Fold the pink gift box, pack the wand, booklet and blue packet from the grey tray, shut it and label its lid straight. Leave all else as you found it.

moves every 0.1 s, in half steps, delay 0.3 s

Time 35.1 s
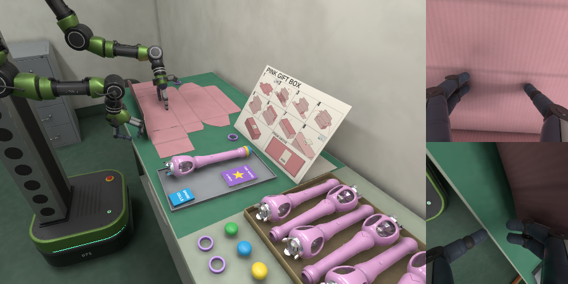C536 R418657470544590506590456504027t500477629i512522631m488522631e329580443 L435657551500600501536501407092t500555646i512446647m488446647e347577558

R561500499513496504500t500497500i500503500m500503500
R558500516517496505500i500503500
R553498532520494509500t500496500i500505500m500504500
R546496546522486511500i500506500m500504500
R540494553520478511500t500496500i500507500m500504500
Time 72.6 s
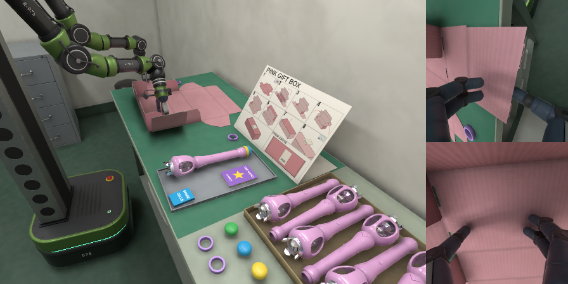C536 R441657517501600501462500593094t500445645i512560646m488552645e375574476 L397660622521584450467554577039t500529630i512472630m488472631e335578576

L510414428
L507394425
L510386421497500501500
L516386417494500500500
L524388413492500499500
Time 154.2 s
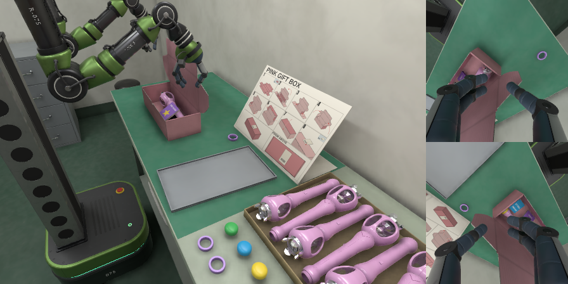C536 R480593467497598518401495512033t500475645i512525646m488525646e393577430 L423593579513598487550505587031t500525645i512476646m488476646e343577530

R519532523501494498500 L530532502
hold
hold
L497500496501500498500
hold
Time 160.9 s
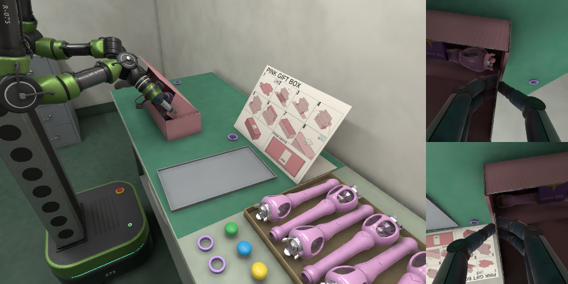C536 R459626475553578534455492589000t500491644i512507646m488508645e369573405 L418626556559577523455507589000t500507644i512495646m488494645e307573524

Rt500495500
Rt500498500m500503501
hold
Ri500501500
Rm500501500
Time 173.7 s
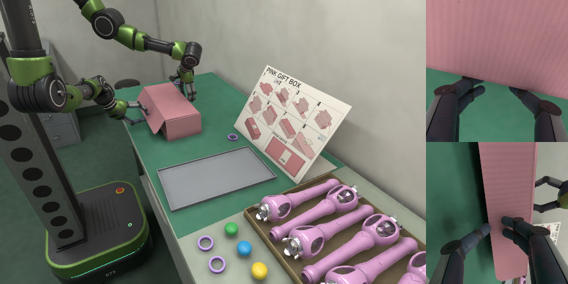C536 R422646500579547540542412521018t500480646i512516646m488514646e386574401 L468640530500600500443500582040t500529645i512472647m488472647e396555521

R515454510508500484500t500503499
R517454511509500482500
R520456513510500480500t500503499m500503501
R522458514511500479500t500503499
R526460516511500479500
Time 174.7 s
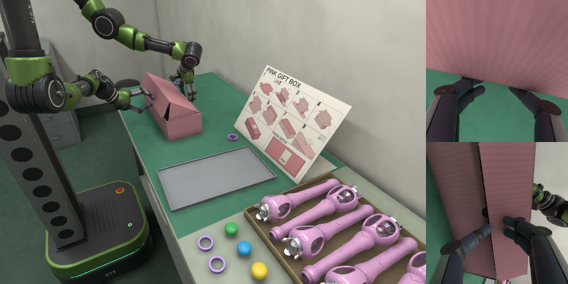C536 R430631504587525543522403511019t500482645i512518646m488518646e386573400 L468640530500600500443500582039t500529646i512472647m488472647e397555521

Rt500500501
Rt500499500m500499500
Rt500499500
R499498502500500500500m500498500
R499498502497500505500
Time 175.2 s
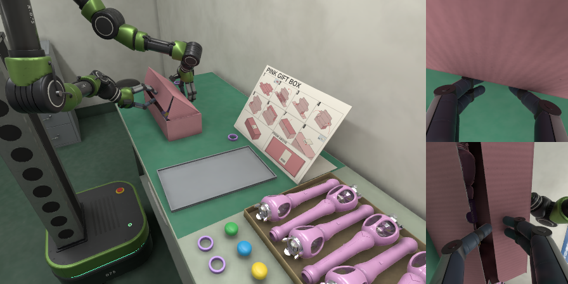C536 R433626506588514545512401506019t500482646i512518646m488519647e386574400 L468640530500600500443500582039t500529646i512472647m488472647e397555521

R501498503493500514500t500499500 Li500501500
R501498503488500523500
R501498503485500528500m500498499
R499498502484500530500
R499498502484500530500
R499498502484500532500m500499500
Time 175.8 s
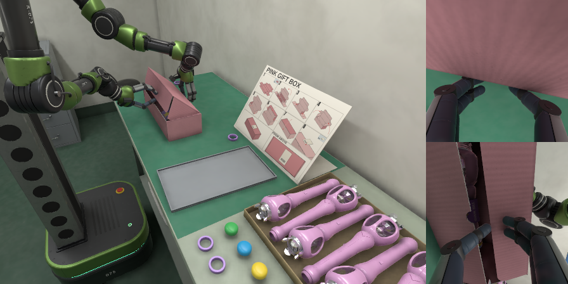C536 R434626506587522544520403510020t500481645i512518646m488518647e385574400 L468640530500600500443500582039t500529646i512472647m488472647e397555521

R499500502484500532500
R497500501484500532500i500500501m500500501
R497502501484500530500
R496506500484500530500m500501501
R494510499484500532500i500501501
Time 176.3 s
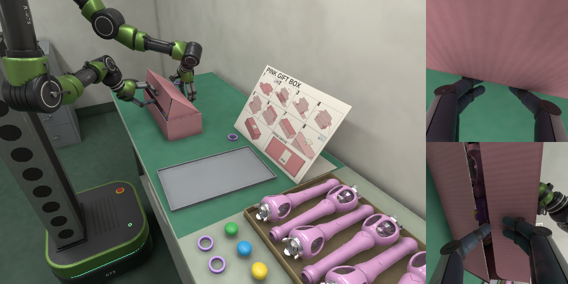C536 R433627506580545540540411520018t500481645i512517646m488516646e382574402 L468640530500600500443500582039t500529646i512472647m488472647e397555521

R492516498484500530500i500502501m500502501
R490520497487500525500
R488524494490500520500m500503501
R486526493494500512500
R488524494i500502500
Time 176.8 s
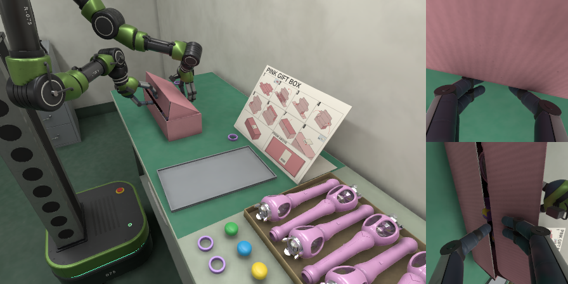C536 R432629506570563535556422528018t500481645i512516647m488516646e381575408 L468640530500600500443500582039t500529646i512472647m488472647e397555521

R491516495498500504500m500503500
Ri500502500
hold
Ri500502501
hold
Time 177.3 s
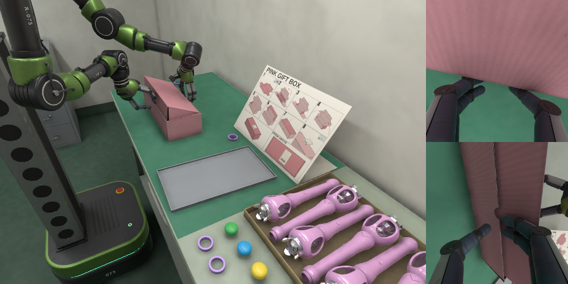C536 R430634504564570532563429532019t500481645i512517646m488517646e381576410 L468640530500600500443500582039t500529646i512472647m488472647e396555521

hold
R493466496499500502500t500502499i500499500m500499500 L497456501
R488432496498500504500t500507498i500495499m500495499 L498414504499500497500
R499404502497500505500t500516494i500488496m500488496 L488384514494504490500
R517396511496500507500t500521490i500483493m500484493 L471384526488508480500
R544404525495500509500t500497502i500501501m500502501 L441410549473508477500
R563420535493500514500t500495503i500502502m500503502 L415440569462506478500i500499500
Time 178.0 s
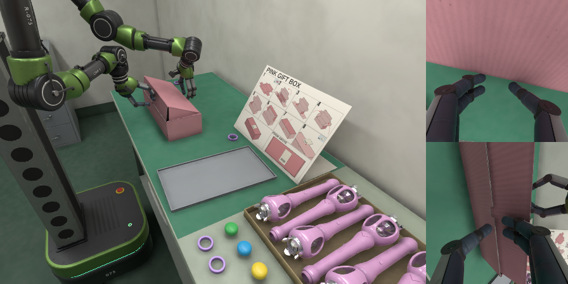C536 R429628504562571532564430532013t500485644i512515646m488515646e381576409 L468632531500600500443500582039t500529646i512472647m488472647e394557521

R565468536488500519500t500492505i500505503m500505503 L396468584451506477500
R554524530485500524500t500496502i500503501m500503501 L389484589448508473500
R528572515485500524500t500504499i500496499m500497500 L386490590446510470500
R507592504488502523500t500499501i500501501m500502501 L386490585448510469500
R494588495490502520500t500504499i500496499m500497500 L413490563461508475500
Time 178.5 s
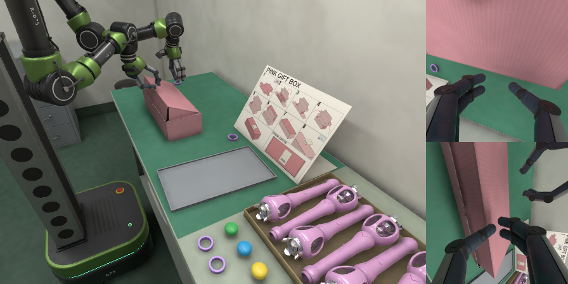C536 R438614509555578529570438536004t500489644i512510646m488511645e383577421 L455618541515596477449527582039t500529645i512472647m488472647e374569528

R488574492492500516500t500495502i500503501m500501501 L448494536
R492550494t500495502m500501501 L479496514490502493500
Rt500493503
Rt500495502 L498500499
hold
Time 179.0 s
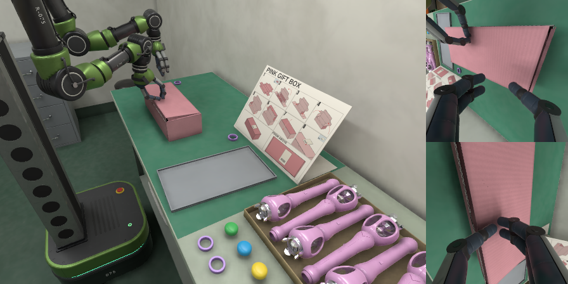C536 R439630509543588522578452540002t500491644i512510646m488511646e387577429 L438616554528582450460557572039t500529645i512472647m488472647e353576533

Rt500496501
hold
hold
R506462488504502497500t500496502
R517426471507506495500t500494502i500501500m500501500
R532416438511510492500t500498500
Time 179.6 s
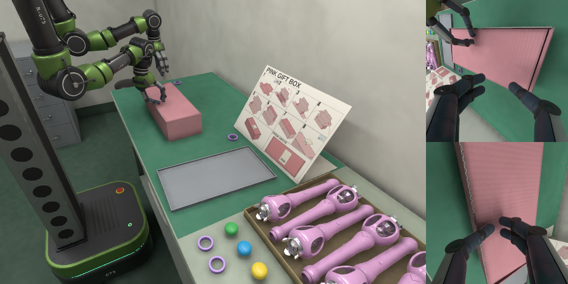C536 R439632509542588521579453540007t500487645i512512646m488512647e387577429 L438616555528582450461558571039t500529645i512472647m488472647e353576533

R543434407512512490500t500500499i500502500m500502500
R549460383509514491500t500502499
R553474374505516491500t500500499i500502500m500502500 L499498497
R553482370502516492500m500502500
R553484370500516491500t500499500i500502500m500502500
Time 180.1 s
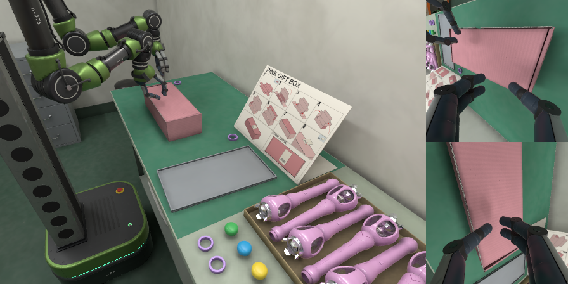C536 R443622502546586524579449535012t500483646i512513646m488513647e384577424 L438616555528582450461558571039t500529645i512472647m488472647e353576533

R553486370500516491500t500499500m500502500
R553486370497516492500t500498500i500502500m500502500
R555486371497516492500
R555484371497516492500t500498500i500502500m500502500
R555484371497516492500
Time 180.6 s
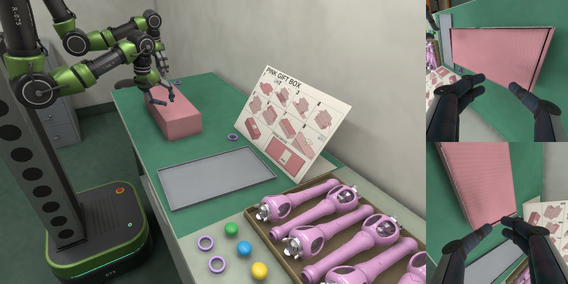C536 R455617476552583521579444525015t500483645i512515646m488515647e373576416 L438616555528582450460558571039t500529645i512472647m488472647e353576533

R553484370496516491500t500498500i500503500m500502500
R553486370495516493500i500502500
R556486369495516493500t500498500i500502500m500502500
R556486369496516494500
R556486369496516494500t500498500i500502500m500502500
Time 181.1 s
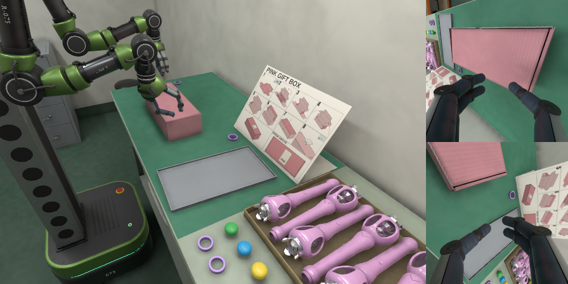C536 R466614451558580515578440517020t500481645i512518646m488518647e366575421 L438616555528582450460558571039t500529645i512472647m488472647e353576533

R556484369496516494500
R556484369496516495500t500498500i500502500m500502500
R556484369496516495500
R556484369496516495500t500498500i500502500m500502500
R556484369497516496500
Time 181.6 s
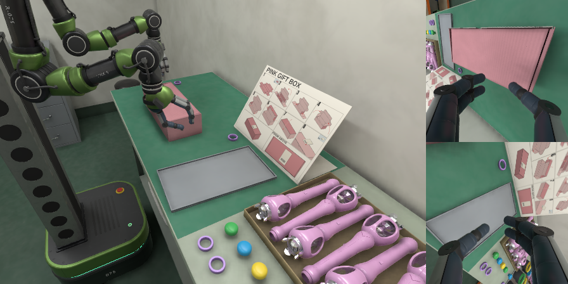C536 R477611424562578507577437510025t500478645i512520646m488520647e372576428 L438616555528582450460558571039t500529645i512472647m488472647e353576533

R556484369496518498500t500498500i500502500m500502500
R555484371498518499500
R552484378499516502500
R537486411
R519490449
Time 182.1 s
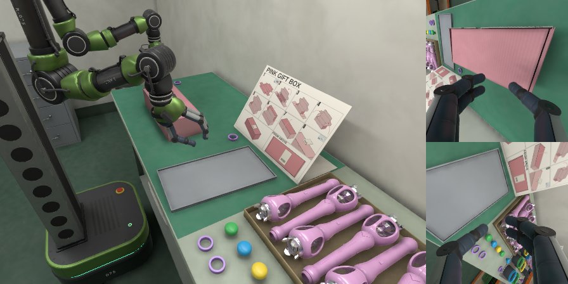C536 R489609398565576499576435503029t500476645i512523646m488522647e387577426 L438616555528582450460558571039t500529645i512472647m488472647e353576533

hold
R499496497498502499500
hold
hold
hold
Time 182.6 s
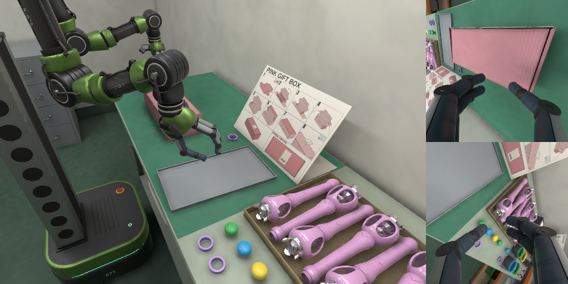C536 R496607381564577495577436498031t500475646i512523646m488523647e399576420 L438616554528582450460558572039t500529645i512472647m488472647e353576533

B500499500
B499496502
B497491503
B495485505
B493480507
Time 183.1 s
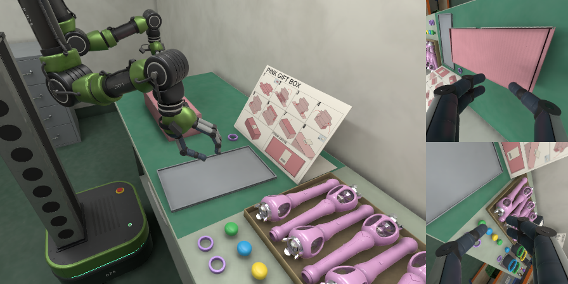C536 R496607382564577494577436498031t500475646i512523646m488523647e399576420 L438616554528582450460558572039t500529645i512472647m488472647e353576533

B491476509
B490471510
B489466512
B488462514
B486458515
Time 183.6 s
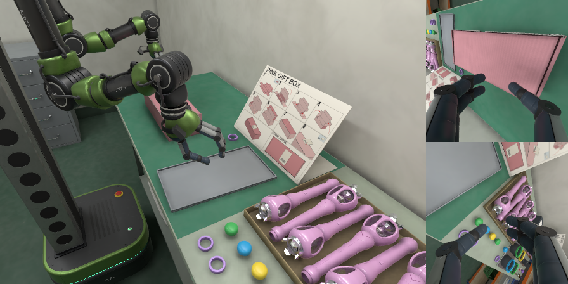C536 R499606377564577495577436500031t500475646i512523646m488523647e401576413 L437616548529582450459558571039t500529645i512472647m488472647e352576525

R499500497 B484454517
B483449518
B482446519
B481442520
B480440522
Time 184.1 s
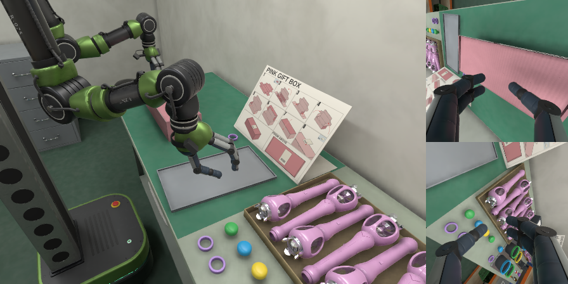C536 R506606364564577499577436504031t500475646i512523646m488523647e407576395 L437616532532582452455558568039t500529645i512472647m488472647e353576504

B480437523
B479434524
B478431525
B477430525
B477429525
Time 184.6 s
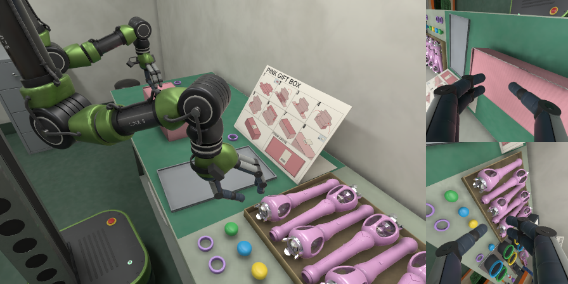C536 R519606345564577504576436509031t500475646i512523646m488523647e418576369 L437616507535582454450558565039t500529645i512472647m488472647e355576474

B476427526
B476426527
B476426527
B477426526
B476426526
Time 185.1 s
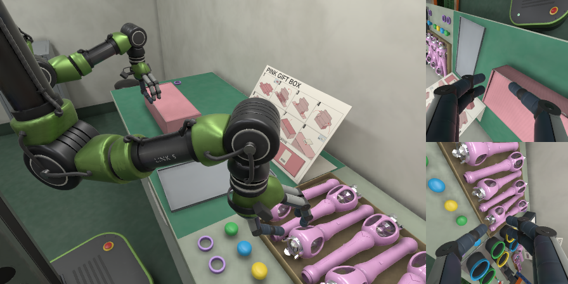C536 R536606323564577509575436516031t500475646i512523646m488523647e433576338 L440616478539582458445558560039t500529645i512472647m488472647e362576437

B476426526
B477427526
B477428526
B477430525
B478432525
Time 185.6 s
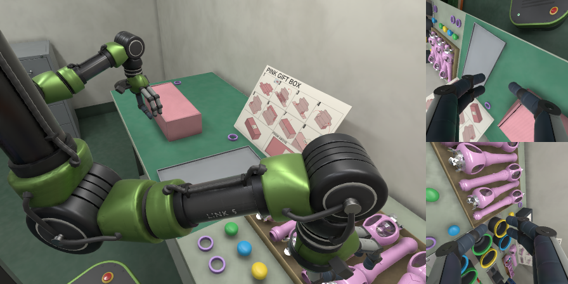C536 R557607303562577515573436523031t500475646i512523646m488523647e452576308 L446616447543582462439558555039t500529645i512472647m488472647e372576399

B479435524
B480437523
B480440521
B481443520
B482446519
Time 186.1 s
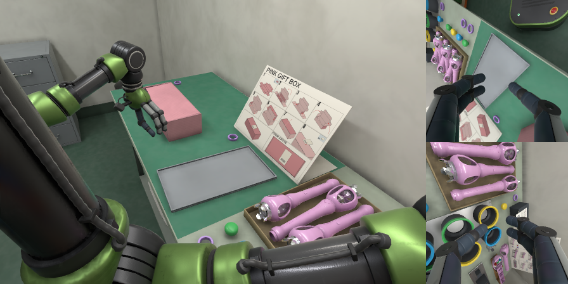C536 R577607285561577521571436530031t500475646i512523646m488523647e473576281 L454616419546582466434558549039t500529645i512472647m488472647e384576365

B484449518
B485454517
B486458515
B487462514
B489467512
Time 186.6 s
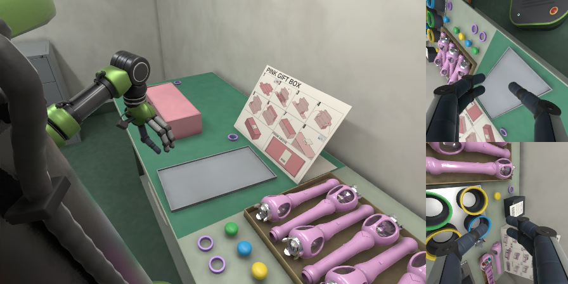C536 R595607272559577525568436535031t500475646i512523646m488523647e491576261 L462616397549582469431558544039t500529645i512472647m488472647e397576338

B490472510
B492476508
B494481507
B495486505
B497491503
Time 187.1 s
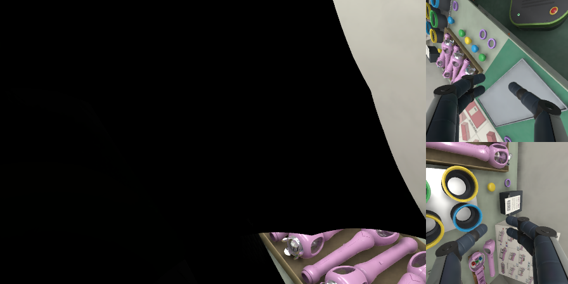C536 R607607265558577528567436538031t500475646i512523646m488523647e504576248 L468616383550582472429558541039t500529645i512472647m488472647e406576321

hold
hold
hold
R532498518499500503500
R569498534500500504500
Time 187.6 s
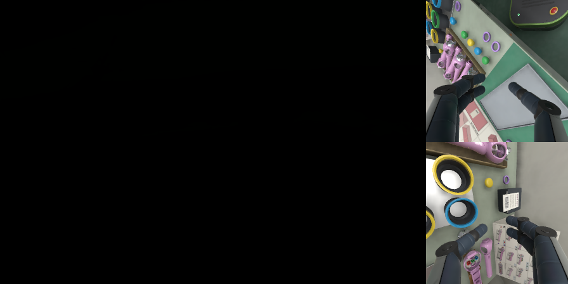C536 R612607262557577529566436539031t500475646i512523646m488523647e509576244 L471616378551582473428558540039t500529645i512472647m488472647e410576315

R599498549500502507500
R609500554500502507500
R608506557498502508500
R602516554500500507500
R582544544499500505500
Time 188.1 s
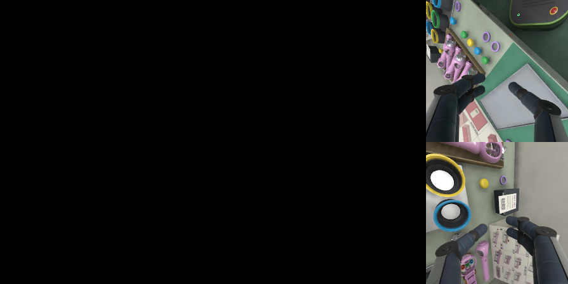C536 R619607267556578529567437539031t500475646i512523646m488523647e518574246 L470616379551582473429558540039t500529645i512472647m488472647e409576315

R562574533
R539600523
R525606515
R511580507
R504544502
